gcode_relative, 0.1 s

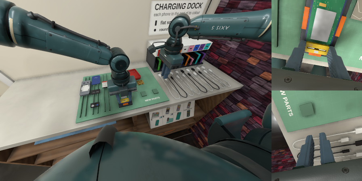R 425 -259 108, 1 0 -100, 100 1 1, 12. L 377 -37 40, 0 -1 -100, 1 -100 1, 41. Base. Head -15 47. Camera 106 -21 394, 65 -18 -74, -26 -97 0

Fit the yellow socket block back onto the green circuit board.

T2 G91 G1 X0.0 Y0.0 Z1.0 A0.0 B0.2 C0.1 S51.6
